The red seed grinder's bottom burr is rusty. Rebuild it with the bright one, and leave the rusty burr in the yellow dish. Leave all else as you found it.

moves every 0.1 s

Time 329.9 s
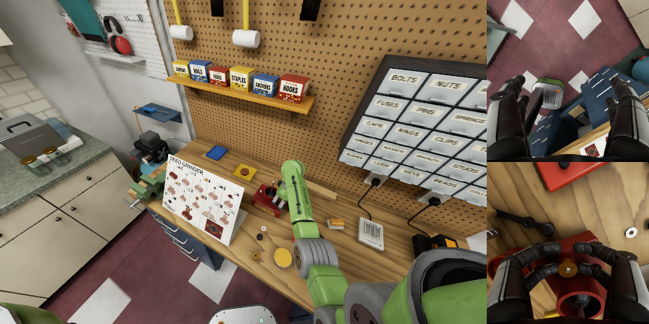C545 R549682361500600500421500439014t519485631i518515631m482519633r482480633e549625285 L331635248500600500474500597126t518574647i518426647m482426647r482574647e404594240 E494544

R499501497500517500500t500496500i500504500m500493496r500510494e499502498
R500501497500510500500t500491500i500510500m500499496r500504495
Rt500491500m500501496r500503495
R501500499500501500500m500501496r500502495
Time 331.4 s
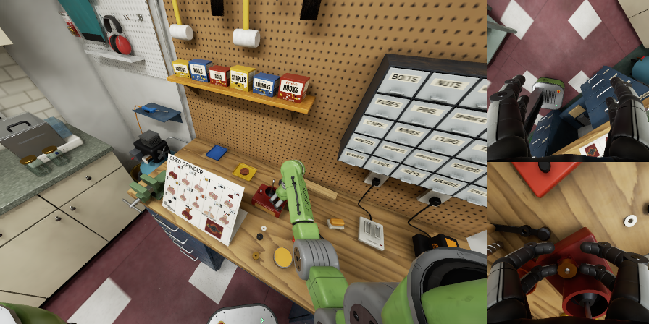C545 R548681361501600500412500453034t519475631i518525631m482525631r482476630e548625284 L331634248500600500474500597126t518574647i518426647m482426647r482574647e404593240 E494544

R501480499r500499501
R500475497500501500500
R497476493500504500500
R490481483500509500500
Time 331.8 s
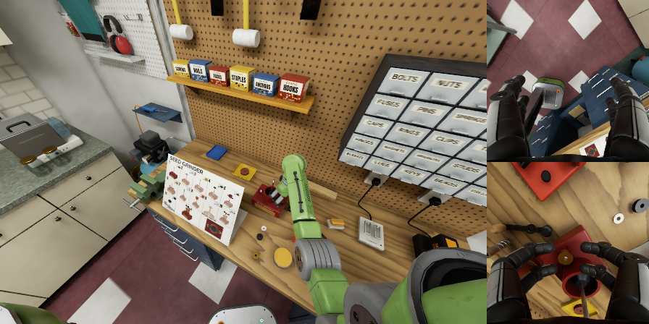C545 R547671359501600501410501456034t519475631i518525631m482525631r482475631e548621283 L331634248500600500474500597126t518574647i518426647m482426647r482574647e404593240 E494544

R483487473500513501500
R477494463499520501500
R472500457499527501500
R471505456499531500500
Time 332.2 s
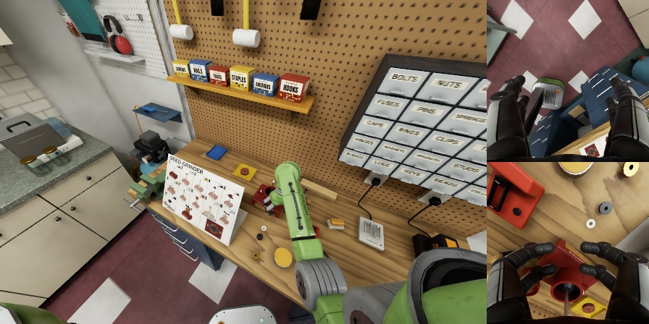C545 R537669344500600501401501486034t519475631i518525631m482525631r482475631e546621270 L331634248500600500474500597126t518574647i518426647m482426647r482574647e404593240 E494544

R472508457499533500500
R474510460499533501500e501500466
R475511461500533501500e503500467
R474513461500534501500e505500469
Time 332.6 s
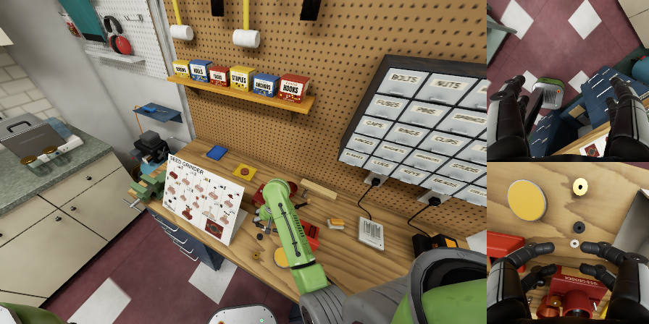C545 R526674328501600501406500533034t519475631i518525631m482525631r482475631e546621255 L331635248500600500474500597126t518574647i518426647m482426647r482574647e405594241 E494544

R474515460499534501500e507502471
R473518458499532501500e509504473
R473520458500530501500e511503476
R476524462500526501500e512502481
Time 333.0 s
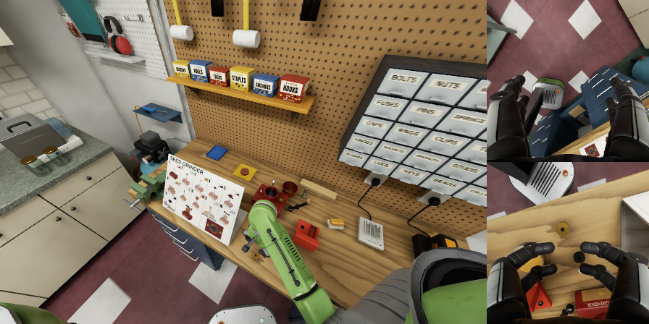C545 R514681311501600501430500571034t519475631i518525631m482525631r482475631e550622244 L331635248500600500474500597126t518574647i518426647m482426647r482574647e405594241 E494544

R480527468499521501500e510503487
R488525480499513501500e506505493
R495520491500506501500
R498511498500502501500
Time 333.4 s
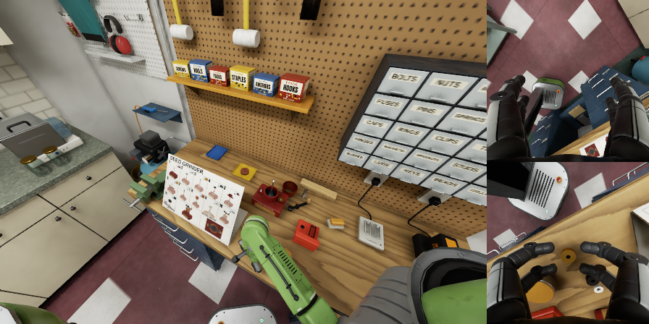C545 R510690304501600501443500582034t519475631i518525631m482525631r482475631e553623240 L331634248500600500474500597126t518574647i518426647m482426647r482574647e404593241 E494544

R499505499500501501500
hold
hold
hold
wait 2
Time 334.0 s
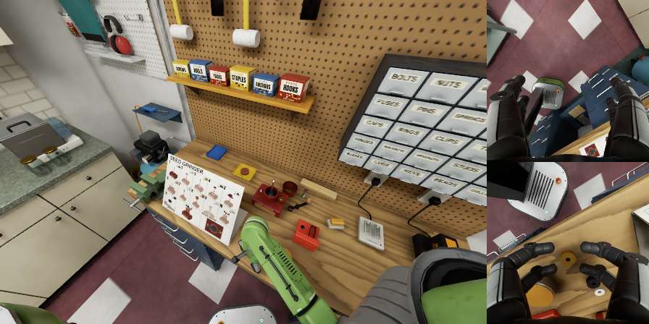C545 R509691304500600501443500582034t519475631i518525631m482525631r482475631e553623240 L331634248500600500474500597126t518574647i518426647m482426647r482574647e404593241 E494544

R502506500
R502512500500501501500
R501513500
R501512499
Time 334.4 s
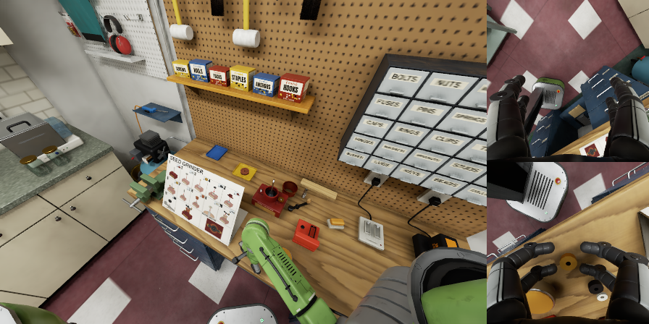C545 R509695304500600500444500583034t519475631i518525631m482525631r482475631e553625240 L331634248500600500474500597126t518574647i518426647m482426647r482574647e404593241 E494544

R501510500500500500500
R501509499
R501505500
hold
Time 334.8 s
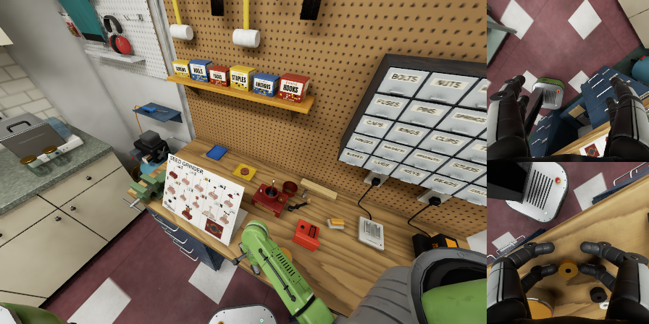C545 R509698304500600500444500583034t519475631i518525631m482525631r482475631e553626241 L331634248500600500474500597126t518574647i518426647m482426647r482574647e404593241 E494544

hold
R501500499t500503500i500497500m500497500r500503500
Rt500505500i500495500m500495500r500505500
Ri500495500m500495500r500505500
Rt500503500i500495500m500495500r500505500
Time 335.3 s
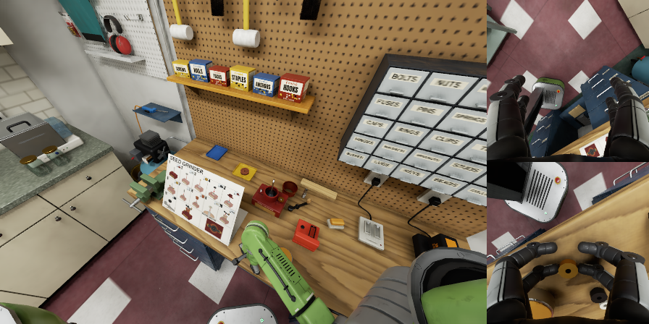C545 R509698304500600500444500583026t519479631i518521631m482521631r482479631e553626241 L331634248500600500474500597126t518574647i518426647m482426647r482574647e404593241 E494544

Rt500502500i500495500m500500499r500500499
Rt500502500i500495500m500500499r500500499
Rt500503500
Rt500503500
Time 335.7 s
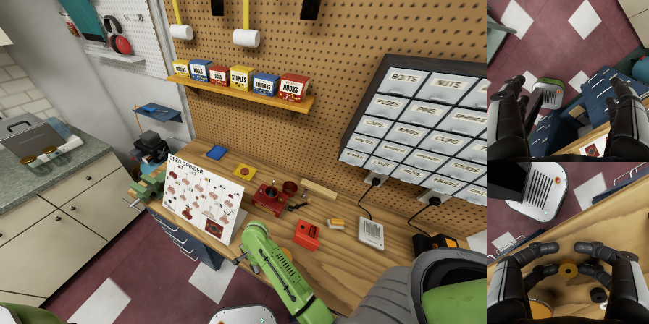C545 R509698304500600500444500583018t519482631i518516631m482522630r482478631e553626241 L331634248500600500474500597126t518574647i518426647m482426647r482574647e404593241 E494544

Rt500499500r500501500
Rt500500499i500496498m500496499r500505498
Rt500502498i500493496m500492497r500509496
Rt500505497i500491495m500489495r500511495
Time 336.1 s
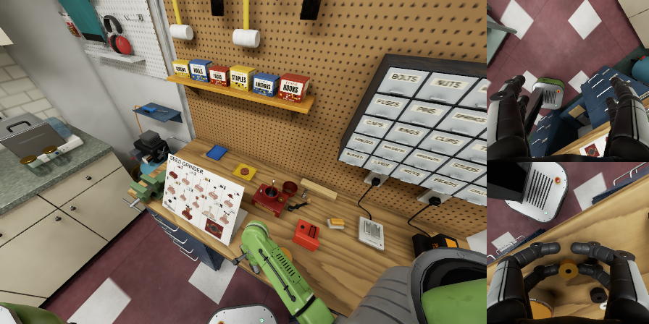C545 R509698304500600500444500583010t519484629i518510628m482521630r482480630e553626241 L331634248500600500474500597126t518574647i518426647m482426647r482574647e404593241 E494544

hold
hold
Ri500499500
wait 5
R501488500500502500500
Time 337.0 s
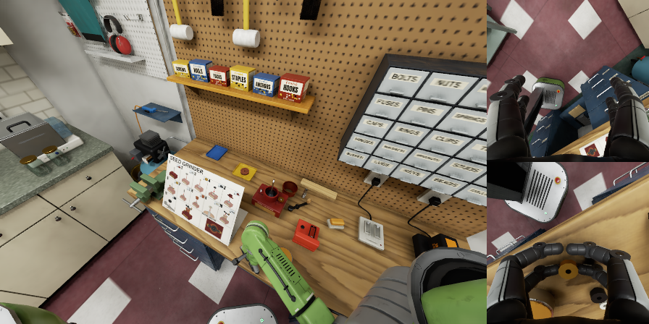C545 R509698304500600500444500583003t519487627i518506626m482520630r482480630e553626241 L331634248500600500474500597126t518574647i518426647m482426647r482574647e404593241 E494544

R502475502500504500500
R503462509500509500500
R505455517500513500500e492489510
R506453525499517500500e488492517
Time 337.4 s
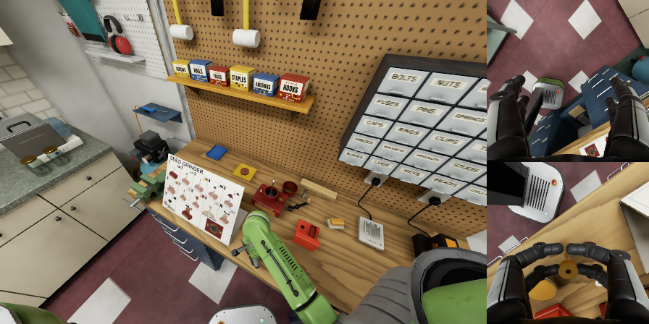C545 R510684308500600501454499589003t519487627i518506626m482520630r482480630e552622242 L331634248500600500474500597126t518574647i518426647m482426647r482574647e404593241 E494544

R508454531499518500500e486494524
R508457535500519500500e485493529
R509459538500519499500e485493533
R509462540500519499500e485491538
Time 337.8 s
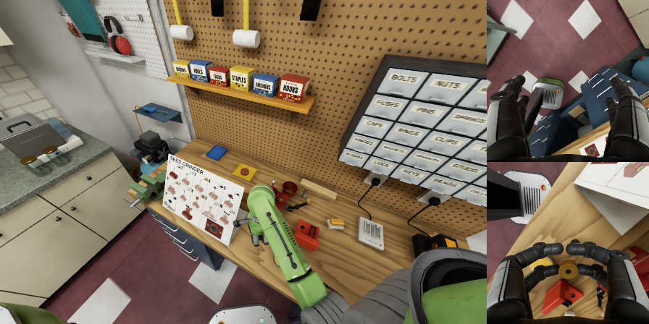C545 R513667321499600500479500598003t519487627i518506626m482520630r482480630e546619253 L331634248500600500474500597126t518574647i518426647m482426647r482574647e405594241 E494544

R509464541500519500500e487488539
R509467543500519500500e488484542
R509470545501518500500
R509473548501517500500
